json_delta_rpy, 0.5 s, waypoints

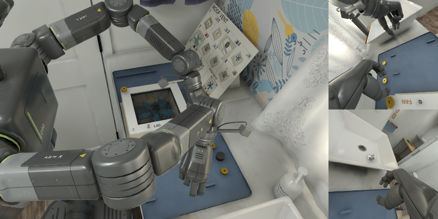R 502 -200 144, 0 0 -100, -38 -92 0, 32, tips 15 23 124, 24 70 126, 6 70 125, -10 40 66, -21 39 59. L 544 28 129, -1 -1 -100, -47 88 0, 38, tips 15 -20 124, 23 -74 126, 6 -74 125, -10 -40 66, -22 -39 60. Base. Camera 354 -525 822, 9 67 -74, 99 -12 2

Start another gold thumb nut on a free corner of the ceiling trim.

{"right": {"position": {"x": 0.2, "y": -1.0, "z": -0.9}, "grip": 0.34, "thumb": {"thumb_x": 0.1, "thumb_y": -0.2, "thumb_z": 0.0}, "middle": {"middle_x": 0.0, "middle_y": -0.1, "middle_z": 0.0}, "little": {"little_x": 0.2, "little_y": 0.0, "little_z": 0.1}}, "left": {"position": {"x": 50.1, "y": -15.9, "z": -54.5}, "rotation": {"roll": 0.5, "pitch": -0.6, "yaw": 39.1}, "thumb": {"thumb_x": 0.1, "thumb_y": 0.2, "thumb_z": 0.0}, "ring": {"ring_x": 0.0, "ring_y": 0.1, "ring_z": -0.6}, "little": {"little_x": 0.7, "little_y": -0.1, "little_z": -0.5}}}
